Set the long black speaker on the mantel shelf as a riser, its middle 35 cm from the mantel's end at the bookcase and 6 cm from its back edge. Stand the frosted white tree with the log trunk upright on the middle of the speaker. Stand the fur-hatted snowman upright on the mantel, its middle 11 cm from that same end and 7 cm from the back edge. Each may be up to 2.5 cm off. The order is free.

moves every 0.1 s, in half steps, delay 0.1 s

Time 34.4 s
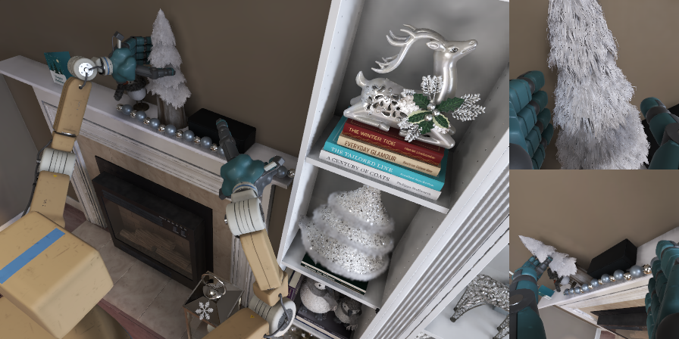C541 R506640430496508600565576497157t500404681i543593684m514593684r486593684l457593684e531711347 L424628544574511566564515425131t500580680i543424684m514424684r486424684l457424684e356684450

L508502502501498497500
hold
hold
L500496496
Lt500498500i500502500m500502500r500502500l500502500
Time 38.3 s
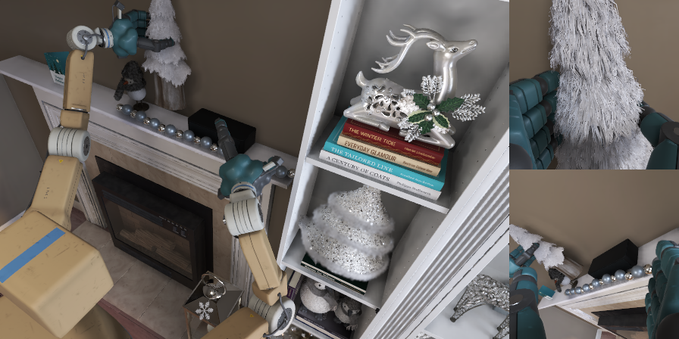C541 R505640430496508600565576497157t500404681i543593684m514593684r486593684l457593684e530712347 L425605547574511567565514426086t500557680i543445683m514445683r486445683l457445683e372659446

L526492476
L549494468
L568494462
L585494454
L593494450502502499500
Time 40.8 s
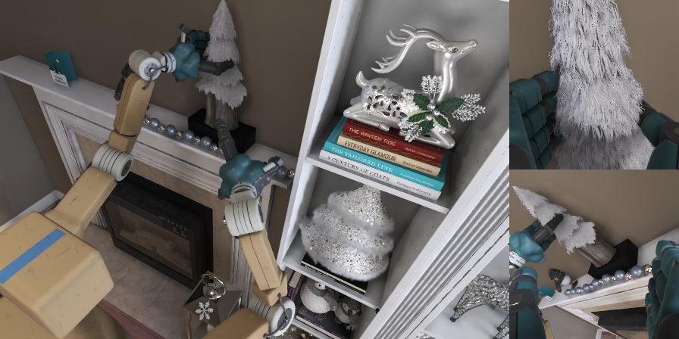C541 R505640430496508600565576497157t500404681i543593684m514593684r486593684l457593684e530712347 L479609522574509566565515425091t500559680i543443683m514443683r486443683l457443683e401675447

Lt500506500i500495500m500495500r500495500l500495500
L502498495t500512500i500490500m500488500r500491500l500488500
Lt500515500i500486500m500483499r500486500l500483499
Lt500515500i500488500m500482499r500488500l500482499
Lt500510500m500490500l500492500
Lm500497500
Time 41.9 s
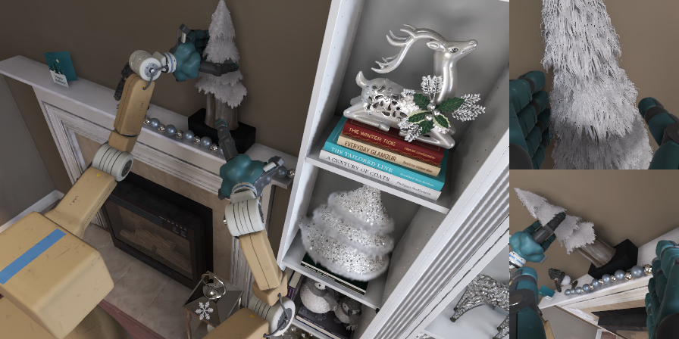C541 R506640430496508600565576497157t500404681i543593684m514593684r486593684l457593684e530712348 L479610521574509566565515425126t500577680i543425683m514425683r486425683l457425683e401675447

L477492472
L469490465501500502500
L456488454
L446486445500500500500
L443486447
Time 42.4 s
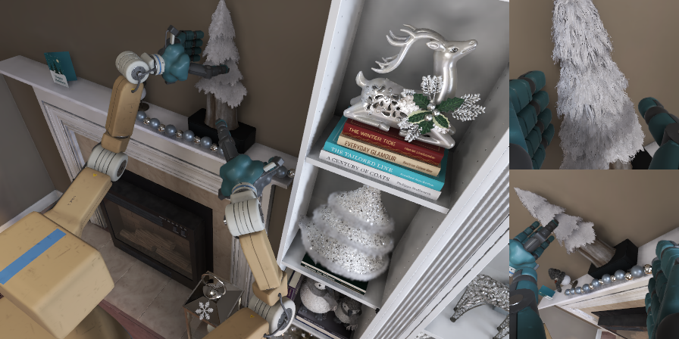C541 R505640430495508600565576497157t500404681i543593684m514593684r486593684l457593684e530712348 L469608512574509567565516426126t500577680i543425683m514425683r486425683l457425683e393678449

L448490453
L462494466497502499500
L478496478
hold
L499496494
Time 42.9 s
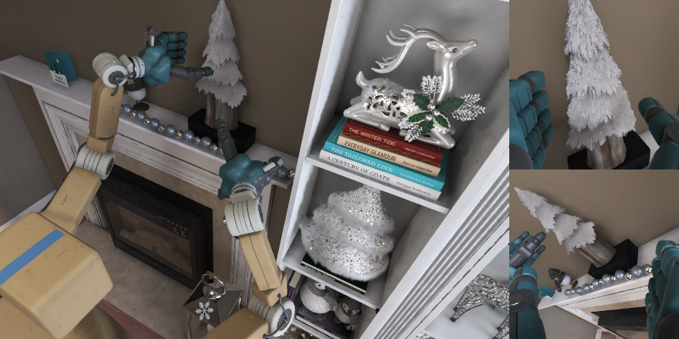C541 R505640430496508600565576497157t500404681i543593684m514593684r486593684l457593684e530712347 L460607505574509567565515426126t500577680i543425683m514425683r486425683l457425683e385678451

hold
hold
hold
hold
L499494494
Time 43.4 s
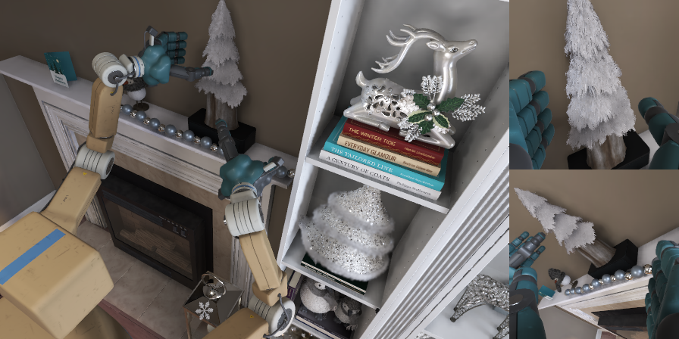C541 R505640430496508600565576497157t500404681i543593684m514593684r486593684l457593684e530712348 L460607505574510566565515425126t500577680i543425683m514425683r486425683l457425683e385678451

L500492491
L499492489
hold
hold
hold
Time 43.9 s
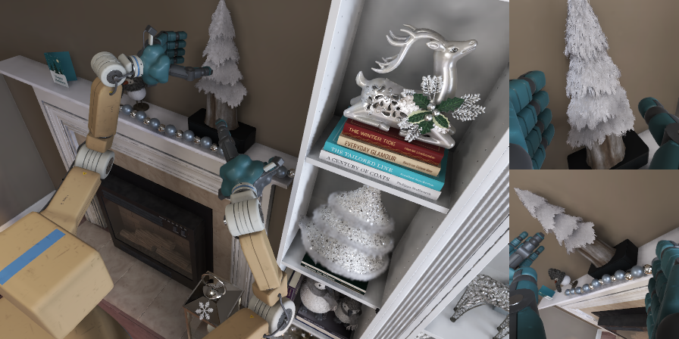C541 R506640429496508600565576497157t500404681i543593684m514593684r486593684l457593684e530712347 L460607504574510566565515425126t500577680i543425683m514425683r486425683l457425683e385678451

L491500500501498502500t500496500i500504500m500504500r500504500l500504500
L479506507t500495500i500505500m500505500r500505500l500505500
L460518518499498503500t500495500i500505500m500505500r500505500l500505500
L441528526498496504500i500502500m500502500r500502500l500502500
L427534534499494503500t500490502i500504501m500504501r500504501l500504501
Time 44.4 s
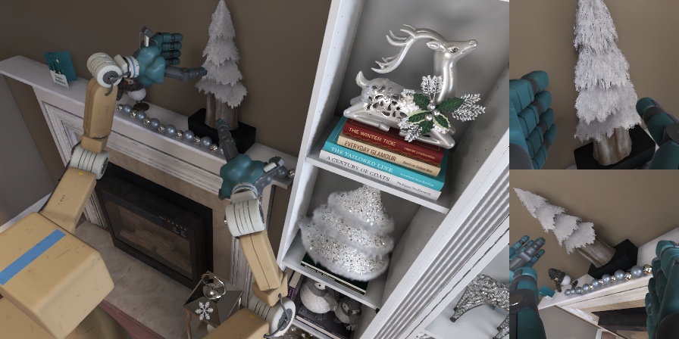C541 R506640429495508600565576497157t500404681i543593684m514593684r486593684l457593684e530712348 L451611508572512568566516427117t500573680i543430683m514430683r486430683l457430683e376680452

L420536538499494503500t500497500i500502500m500502500r500502500l500502500
L419540539500496504500t500492500i500504500m500504500r500504500l500504500
L419540539500496504500t500502500i500500499m500500499r500500499l500500499
L419538539498494505500t500503500i500499500m500499500r500499500l500499500
L419538539498492505500
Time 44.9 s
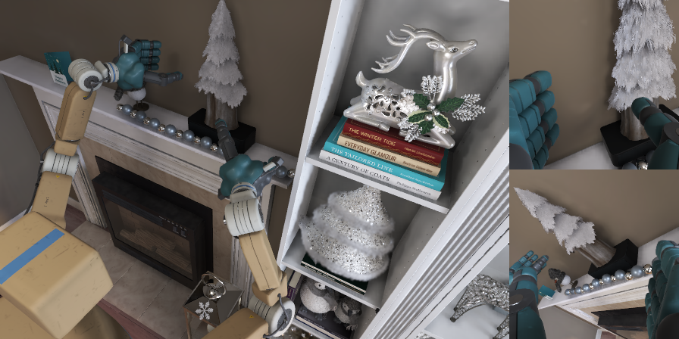C541 R505640430496508600565576497157t500404681i543593684m514593684r486593684l457593684e530712347 L429623521568515572569518430111t500569681i543433683m514433683r486433683l457433683e351685449

L419540539498494504500
L417540540498494504500
L417540540498492505500
L419542539498492505500
L420542538500492504500
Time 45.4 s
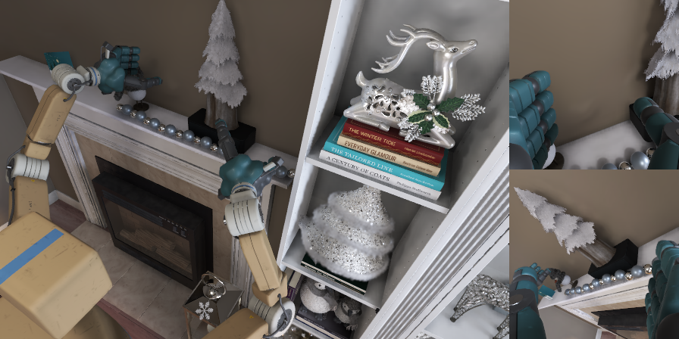C541 R505640430495508600565576497157t500404681i543593684m514593684r486593684l457593684e530712347 L407635533563519575573520434113t500570681i543431684m514431684r486431684l457431684e330684440

L419542539500490504500
L420544541498492504500
L421546543498494504500
L426550544501494502500
L431554544503494501500
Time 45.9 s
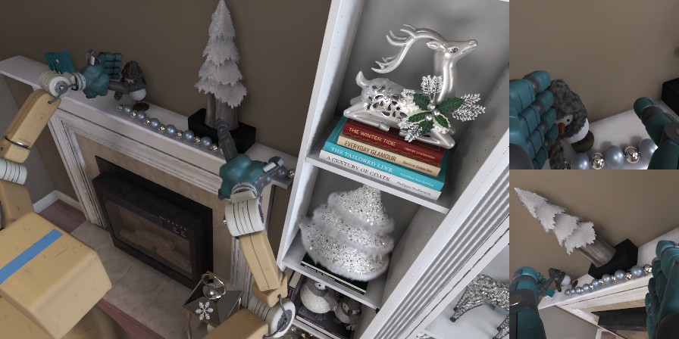C541 R505640430495508600565576497157t500404681i543593684m514593684r486593684l457593684e531712347 L386648546558521579576522439113t500570681i543431684m514431684r486431684l457431684e318682432

L437550538503494501500
L444544531503494498500
L461530520503494498500
L476518507
L489506497503496501500
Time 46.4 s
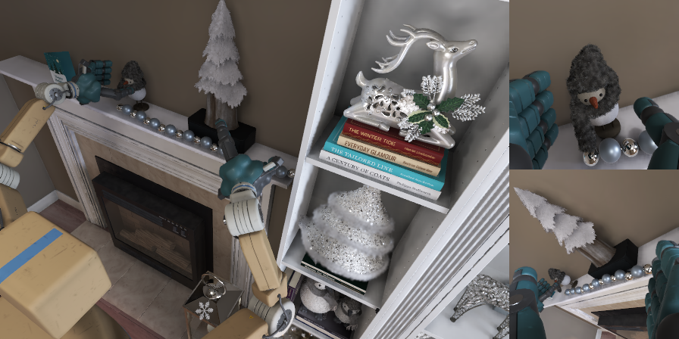C541 R505640430496508600565576497157t500404681i543593684m514593684r486593684l457593684e531712347 L374659556555518582578522442113t500570681i543431684m514431684r486431684l457431684e315683430

hold
L497496490
hold
hold
L501496502502500499500
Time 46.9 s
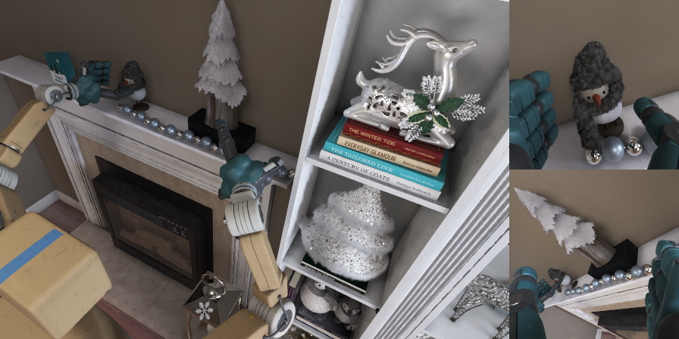C541 R505640430496508600565576497157t500404681i543593684m514593684r486593684l457593684e531712347 L373659556554518582579523443113t500570681i543431684m514431684r486431684l457431684e315683429

L507492512503500498500
L522480519
L534470524500498500500
L540480530497494499500
L539502533497492499500
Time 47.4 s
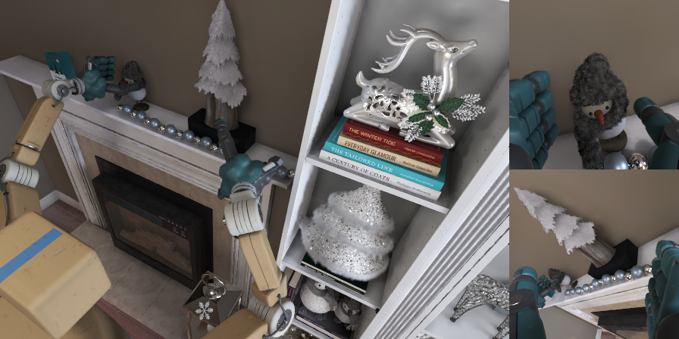C541 R505640430496508600565576497157t500404681i543593684m514593684r486593684l457593684e531712347 L379656564553517583580523444113t500571681i543431684m514431684r486431684l457431684e329690440

L528522525497494502500
L517530518495496503500
L508524509495498503500
L505516502497498502500
L504506495
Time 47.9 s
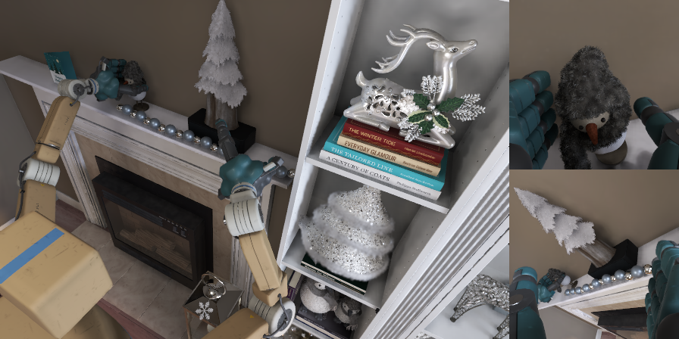C541 R505640430496508600565576497157t500404681i543593684m514593684r486593684l457593684e530712347 L384663570550522584581522446113t500571681i543431684m514431684r486431684l457431684e338693445

L502500495
L499496494500500500500
hold
Lt500499499i500503500m500503500r500503500l500503500
Lt500493499i500508500m500508500r500508500l500508500
L499494494t500489500i500512500m500512500r500512500l500512500
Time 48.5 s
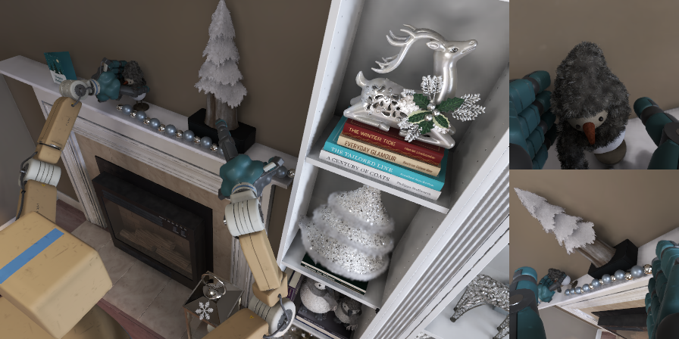C541 R505640430496508600565576497157t500404681i543593684m514593684r486593684l457593684e531712347 L385663570550523584581522446111t500570681i543433684m514433684r486433684l457433684e339693445

Lt500488500i500512500m500512500r500512500l500512500
Lt500488500i500512500m500512500r500512500l500512500
Lt500488500i500512500m500512500r500512500l500512500
Lt500501500i500512500m500499500r500512500l500499500
Lt500497500i500499500m500499500r500499500l500499500
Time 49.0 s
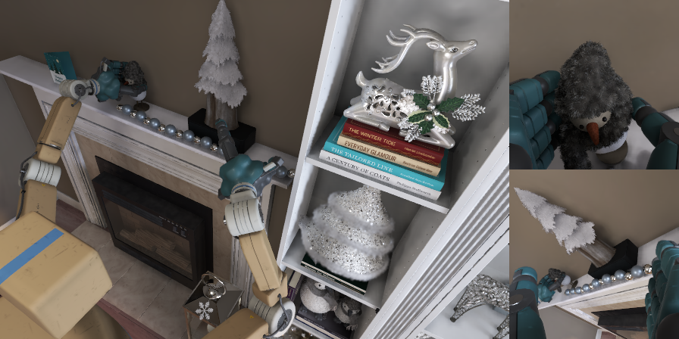C541 R505640430496508600565576497157t500404681i543593684m514593684r486593684l457593684e531712347 L385663570550523584581522446087t500560680i543448684m514448684r486448684l457448684e339693445

Lt500493500i500500499m500499500r500500499l500499500
Lt500489500i500501500m500500499r500501500l500500499
Lt500491500m500502500l500502500
Lt500491500i500504500m500504500r500504500l500504500
Li500505500m500505500r500505500l500505500
Lm500505500l500505500
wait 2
L499488494t500492500i500504500m500504500r500504500l500504500
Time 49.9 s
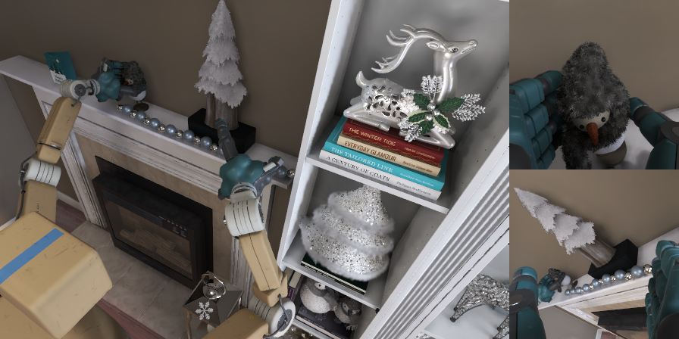C541 R505640430496508600565576497157t500404681i543593684m514593684r486593684l457593684e531712347 L385663570550523584581522446082t500556681i543448684m514448684r486448684l457448684e339693445

L499478494
L500462491
L501452490t500492499i500504499m500505499r500504499l500505499
L501456490t500492499i500504499r500504499
L500470491t500492499i500505499m500505499r500505499l500505499
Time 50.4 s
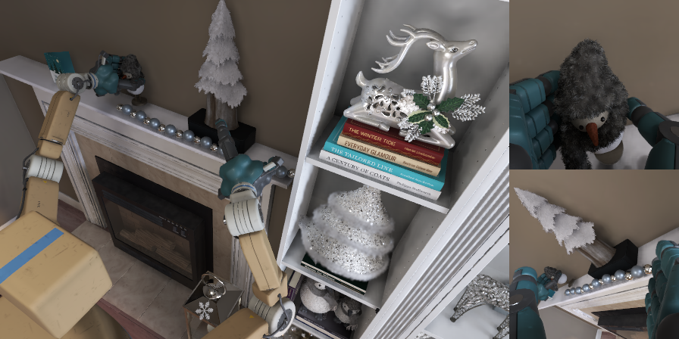C541 R505640429496508600565576497157t500404681i543593684m514593684r486593684l457593684e531712347 L385655569550523584581522446076t500553680i543451683m514451683r486451683l457451683e343688447

L498484492t500492499m500505500l500505500
Lt500492499i500504500m500505500r500504500l500505500
Li500504500r500504500
hold
hold
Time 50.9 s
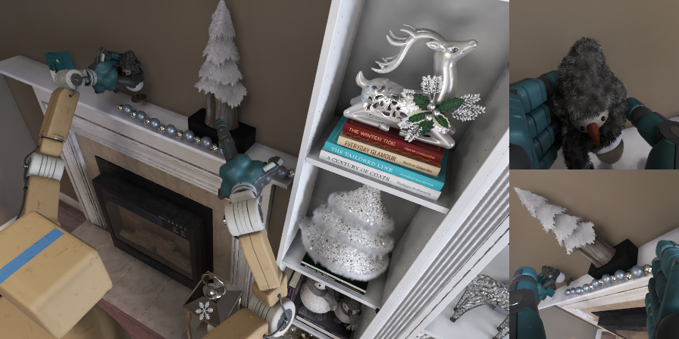C541 R505640430496508600565576497157t500404681i543593684m514593684r486593684l457593684e531712347 L384653569550523584581522446072t500551680i543453683m514453683r486453683l457453683e343687447

hold
Lt500491500i500504500m500504500r500504500l500504500
L501496493
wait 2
L510490485500502500500
L522484474501504502500
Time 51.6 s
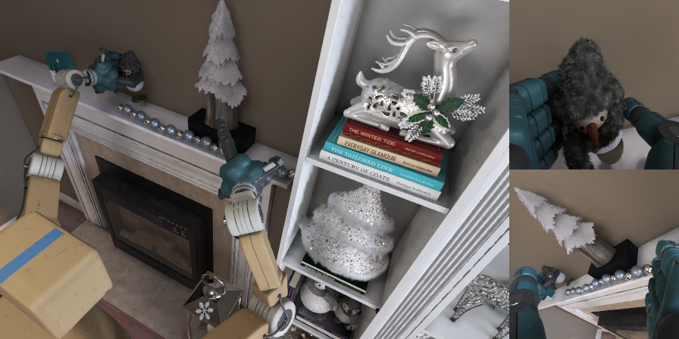C541 R505640430496508600565576497157t500404681i543593684m514593684r486593684l457593684e531712347 L385653569550523583581522445069t500549680i543454683m514454683r486454683l457454683e343687447

L539476455499504503500t500492499i500504500m500505500r500505500l500505500
L552470438498506505500
L563466425498508505500
L569468419497510506500
L572470416498510504500
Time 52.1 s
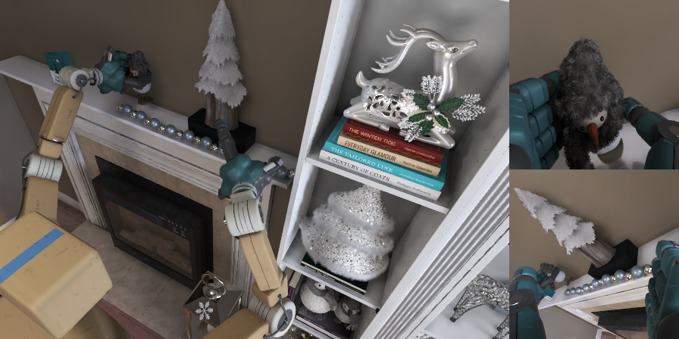C541 R505640429496508600565576497157t500404681i543593684m514593684r486593684l457593684e531712347 L400647553554526580577525441067t500549680i543456684m514456684r486456684l457456684e342688446

L572470416499510503500
L572474416498510501500t500491499i500504499m500504499l500504499
L574474415498510501500
L574478415498510501500
L574478415498510501500
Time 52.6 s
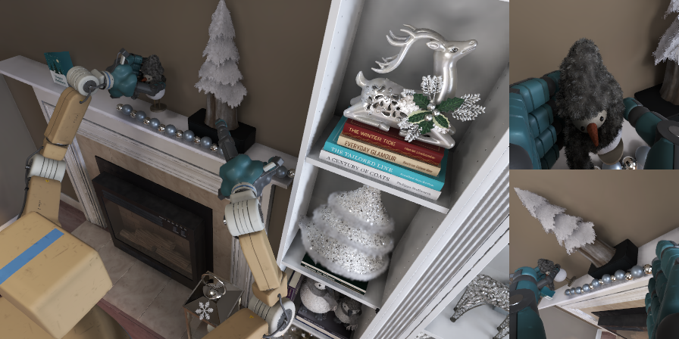C541 R505640430496508600565576497157t500404681i543593684m514593684r486593684l457593684e530712347 L420641531559528576572525435065t500548680i543457683m514457683r486457683l457457683e345689448

L576480416499512498500
L575482417499512498500
L576484418500510500500t500493500i500503500m500503500l500503500
L578482419500510500500t500494500
L582484421500512500500t500495500i500502500l500502500
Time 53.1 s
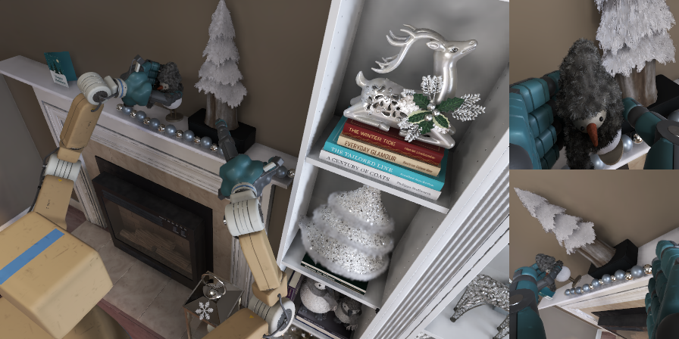C541 R505640430496508600565576497157t500404681i543593684m514593684r486593684l457593684e530712347 L441637509565528570566524429065t500547680i543457683m514457683r486457683l457457683e359690451

L584486425500512500500
L587490430500512500500t500496500m500502500
L591490437500512500500r500501500
L598492445500512500500t500497500i500501500l500501500
L601496452500512500500m500501500
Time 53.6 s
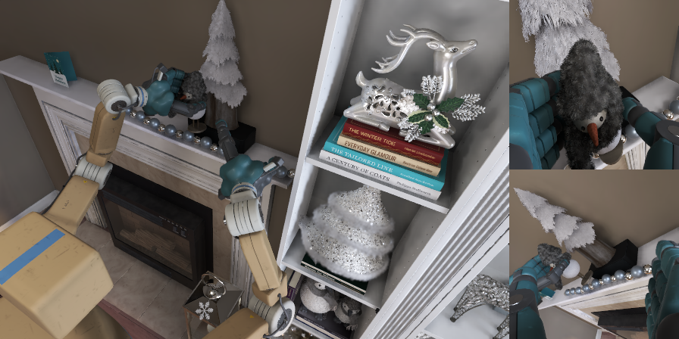C541 R505640430496508600565576497157t500404681i543593684m514593684r486593684l457593684e530712348 L466635492572528563558525422065t500548680i543457683m514457683r486457683l457457683e386692452

L603500463500512500500
L603504471500512500500t500496500i500502500m500502500r500502500l500502500
L605506478499510498500
L606510484501508497500
L607516490502510499500
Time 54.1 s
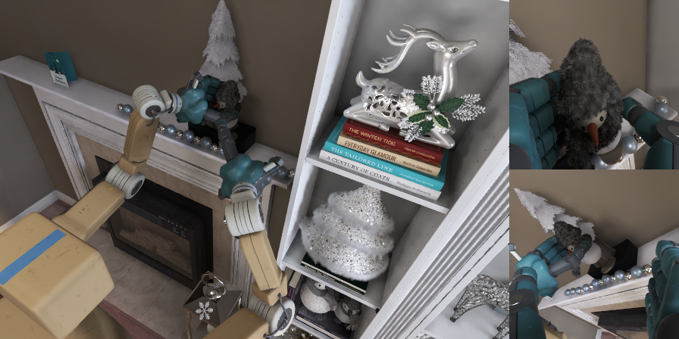C541 R506640430496508600565576497157t500404681i543593684m514593684r486593684l457593684e530712348 L495637486578528555550524417065t500548681i543457684m514457684r486457684l457457684e412694445

L605522498502510499500
L602526506502508499500
L599532513502508499500
L597540517501510497500t500497500m500501500r500501500l500501500
L589546519501508497500i500501500
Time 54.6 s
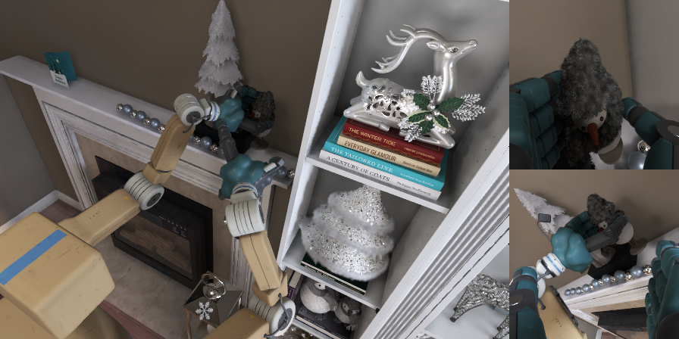C541 R506640429496508600565576497157t500404681i543593684m514593684r486593684l457593684e530712348 L524646488583529548542525413065t500548681i543457684m514457684r486457684l457457684e427695436

L570560518501506497500
L549568514501506497500
L521564509
L502548503
L493530499
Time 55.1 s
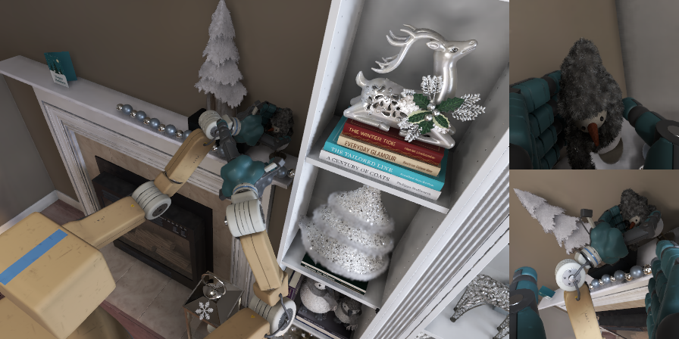C541 R506640429496508600565576497157t500404681i543593684m514593684r486593684l457593684e530712348 L537662491585528544538525411065t500548681i543457684m514457684r486457684l457457684e430703432

L493518499
L495508498
hold
hold
hold
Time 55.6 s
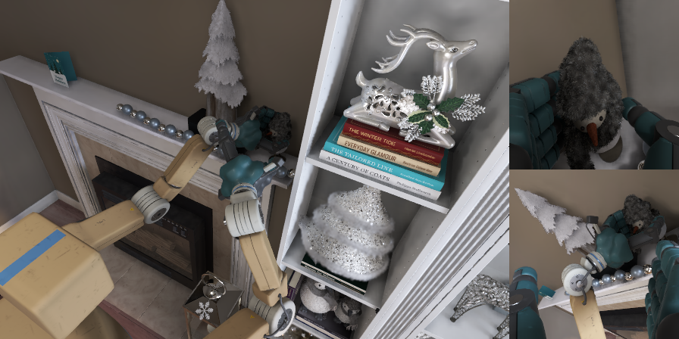C541 R506640429496508600565576497157t500404681i543593684m514593684r486593684l457593684e530712348 L537664491585527544538525411065t500548681i543457684m514457684r486457684l457457684e430706432

Lt500498500
Lt500499500i500501500m500501500r500501500l500501500
Lt500501500i500499500m500499500r500499500l500499500
Lt500502500i500498500m500498500r500498500l500498500
Lt500502500i500497500m500497500r500497500l500497500
Lt500503500i500497500m500497500r500497500l500497500
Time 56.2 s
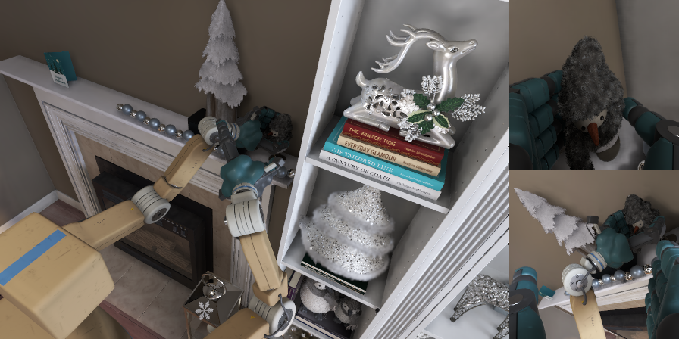C541 R506640429496508600565576497157t500404681i543593684m514593684r486593684l457593684e530712348 L537665491585528544538525411068t500549681i543456684m514456684r486456684l457456684e430706432

L497498499t500506500i500493500m500493500r500493500l500493500
Lt500512500i500489500m500489500r500487500l500489500
Lt500515500i500485500m500485500r500484500l500485500
Lt500516500i500484500m500484500r500484500l500484500
hold
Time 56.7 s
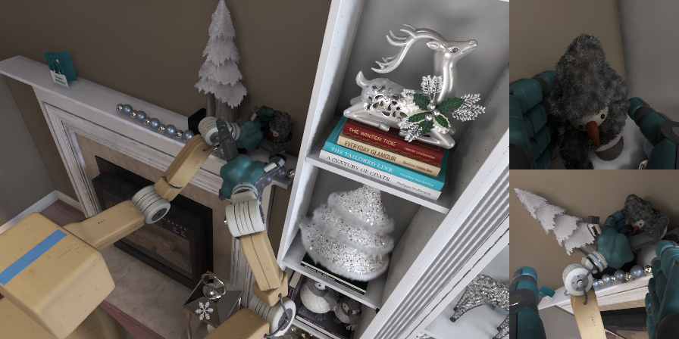C541 R506640429496508600565576497157t500404681i543593684m514593684r486593684l457593684e530712348 L537665491585528544538525411097t500562681i543440684m514440684r486440684l457440684e430706432

hold
hold
hold
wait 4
L495498498
L494498501
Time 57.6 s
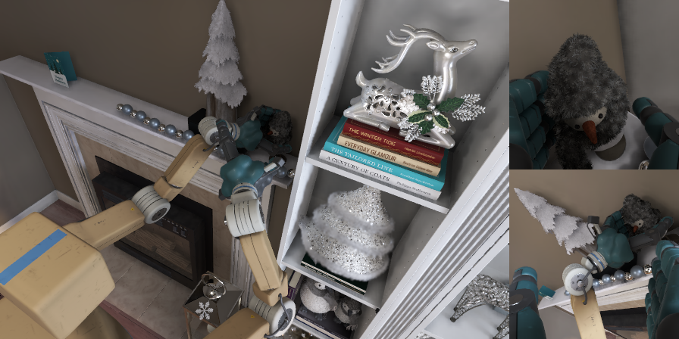C541 R506640429496508600565576497157t500404681i543593684m514593684r486593684l457593684e530712348 L537665492585528544538525411109t500569681i543434684m514434684r486434684l457434684e430706432

hold
L496496498
hold
Lt500502500i500498500m500498500r500498500l500498500
L495492496t500508500i500493500m500493500r500493500l500493500
L490484494
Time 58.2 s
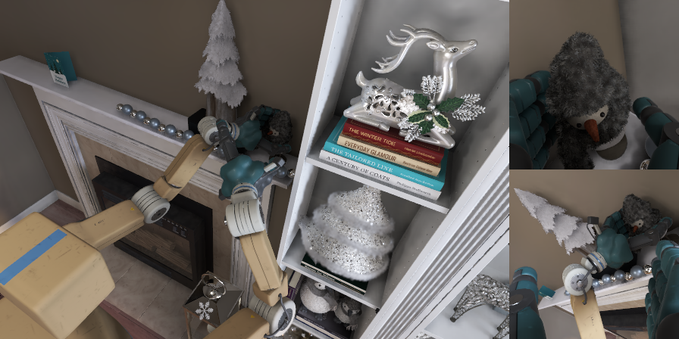C541 R506640429496508600565576497157t500404681i543593684m514593684r486593684l457593684e530712348 L536665492585528544538525411113t500571681i543432684m514432684r486432684l457432684e430706432

L483472494502498496500
L476464490
L465460483502500496500
L453454474504502495500
L440476467500502500500
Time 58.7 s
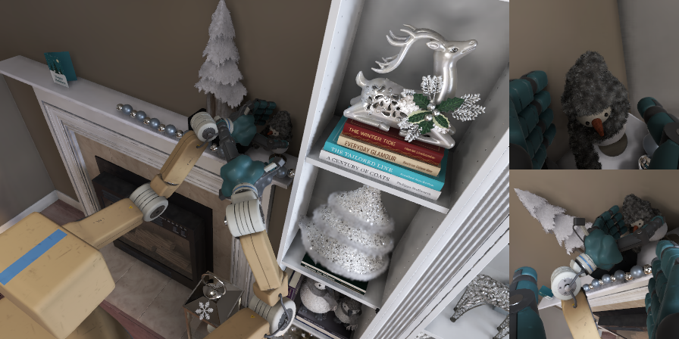C541 R506640429495508600565576497157t500404681i543593684m514593684r486593684l457593684e530712348 L529656488586524546540526412123t500576681i543427684m514427684r486427684l457427684e426706435

L429500464495500503500
L428510462494500506500
L433502462
L450494469
L469496478499502503500
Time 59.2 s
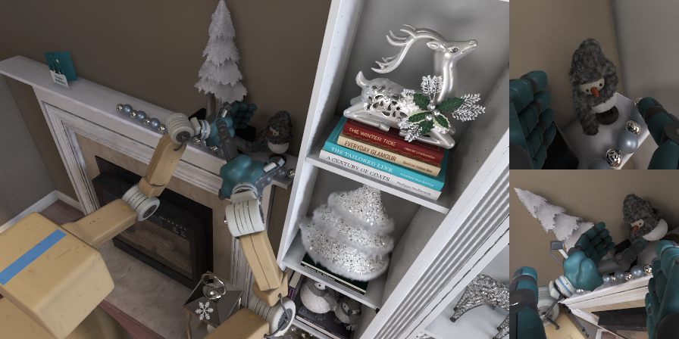C541 R506640429495508600565576497157t500404681i543593684m514593684r486593684l457593684e530712348 L512657479585527545539524411123t500576681i543427684m514427684r486427684l457427684e418712439

L485496486
hold
hold
hold
hold
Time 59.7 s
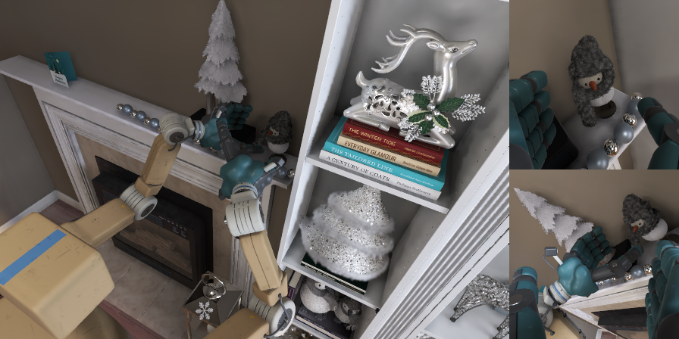C541 R506640429496508600565576497157t500404681i543593684m514593684r486593684l457593684e530712348 L510657478585528544538524411123t500576681i543427684m514427684r486427684l457427684e417712440

hold
hold
hold
hold
hold
